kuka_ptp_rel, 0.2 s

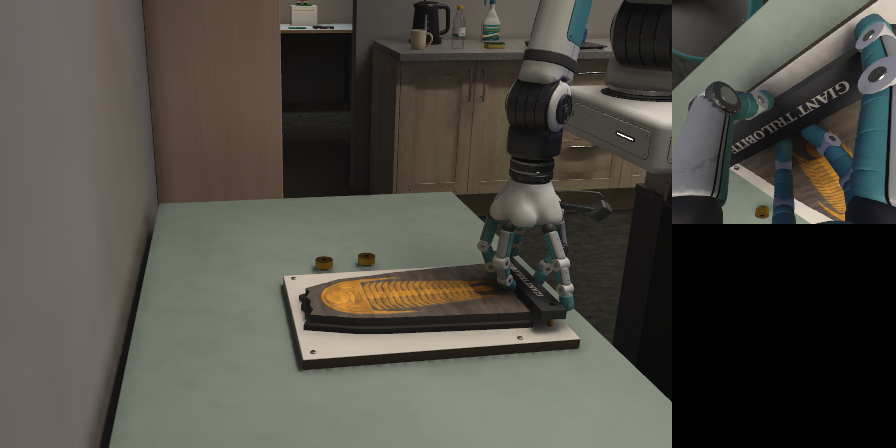R joints -37 28 133 -1 19 37, 356 225 901, 0 0 -100, 100 1 0, 36, tips 0 -28 147, 89 -29 145, 15 20 146, -15 20 146, -96 -31 142. Torso joints 762. Base. Camera 778 1144 1332, -15 -93 -34, -99 16 1

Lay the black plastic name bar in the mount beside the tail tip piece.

GRIP(37.5)
SET_thumb({thumb_x 0.0, thumb_y -2.2, thumb_z 0.2})
SET_middle({middle_x 1.0, middle_y 2.1, middle_z 0.1})
SET_ring({ring_x -1.0, ring_y 1.1, ring_z -0.9})
